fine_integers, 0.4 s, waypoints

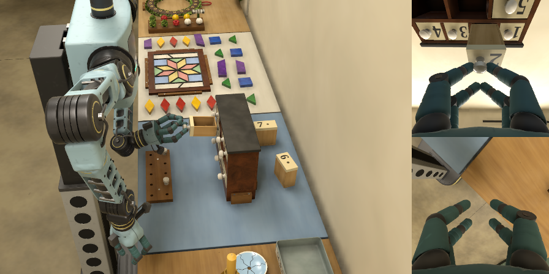R 85 -422 138, 7 7 -99, 72 -70 0, 30, tips 18 -23 131, 19 23 131, -19 23 131, -19 -23 131. L 251 31 213, 94 0 35, 0 100 0, 15, tips 19 15 131, 19 -16 131, -19 -7 128, -19 7 128. Base. Camera 202 -1245 1215, 8 76 -64, 99 -10 0
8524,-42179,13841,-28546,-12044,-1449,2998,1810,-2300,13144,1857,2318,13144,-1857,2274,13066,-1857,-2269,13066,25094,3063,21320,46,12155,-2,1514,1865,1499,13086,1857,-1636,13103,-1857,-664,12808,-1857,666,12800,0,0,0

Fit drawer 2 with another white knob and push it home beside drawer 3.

8538,-42193,13833,-28543,-12042,-1441,2991,1812,-2297,13147,1857,2310,13149,-1857,2258,13066,-1857,-2272,13069,26565,3077,21368,14,11736,-21,1,1872,515,12709,1957,68,12401,-1857,-72,12509,-1857,78,12502,-1,0,-1
